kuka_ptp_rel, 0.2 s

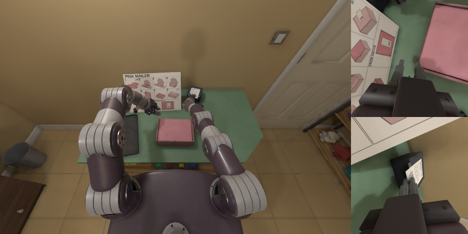R joints -11 102 -7 36 73 -26 -147, 775 -142 821, 83 -26 -49, 47 -13 87, 6. L joints 4 46 38 57 52 38 -133, 584 120 874, 23 -46 -86, -97 -10 -21, 30. Torso joints 742. Base. Head 0 54. Camera 17 1 1608, 58 0 -81, 0 -100 0

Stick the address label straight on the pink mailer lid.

R: PTP_REL {A1 0.06, A2 -0.01, A3 -0.45, A4 0.10, A5 1.37, A6 0.28, A7 -1.50}
R: GRIP(0.0)
L: PTP_REL {A1 -0.02, A2 0.49, A3 -0.36, A4 -0.32, A5 -0.29, A6 0.16, A7 0.38}
